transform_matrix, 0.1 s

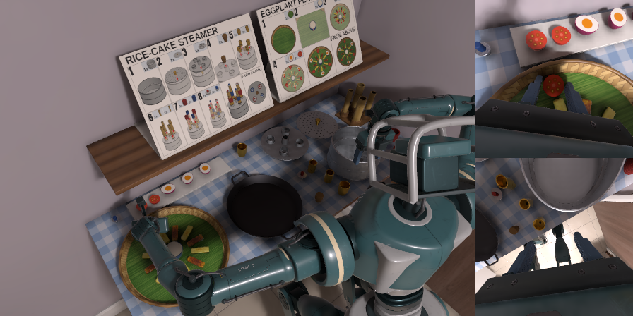R 335 -154 187, 0 0 -100, -4 -100 0, 76. L 445 593 23, 58 -14 -80, -23 -97 -1, 45. Base. Camera -276 567 1090, 63 -24 -74, -36 -93 0
right matrix: 0.999 -0.042 -0.004 0.335 -0.042 -0.999 -0.004 -0.154 -0.003 0.004 -1.000 0.187; gripper: 0.076
left matrix: 0.778 -0.235 0.583 0.445 -0.191 -0.972 -0.136 0.593 0.598 -0.005 -0.801 0.023; gripper: 0.045
base: 0.000 0.000 0.000

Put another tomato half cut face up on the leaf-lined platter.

left matrix: 0.778 -0.234 0.583 0.445 -0.191 -0.972 -0.136 0.593 0.599 -0.006 -0.801 0.032; gripper: 0.051
